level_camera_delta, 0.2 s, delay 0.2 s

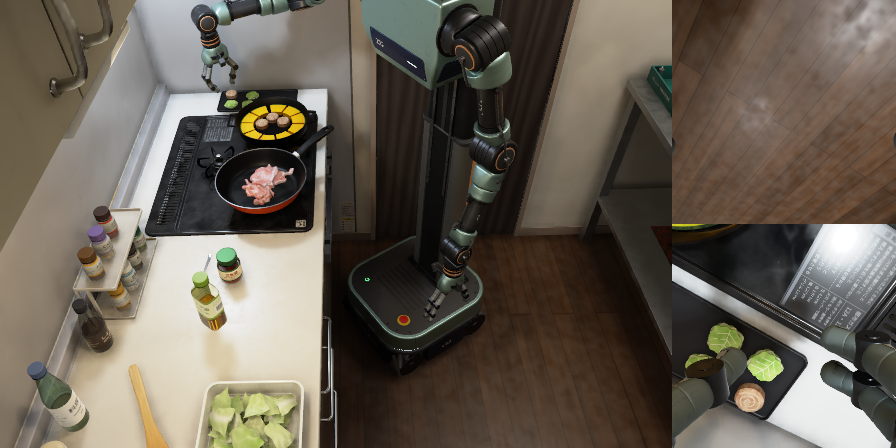R -429 1058 1714, 7 100 3, -85 7 -53, 43, tips 0 -31 145, 12 29 147, -12 29 147. L 283 1508 1094, -3 99 -13, 86 9 51, 126, tips 0 75 145, 12 -74 147, -12 -74 147. Base. Camera 2063, -3 72 70, 100 5 0

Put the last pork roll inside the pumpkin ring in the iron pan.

R475523607506557505501t500500500i500500500m500500500 L500500500 B500500500
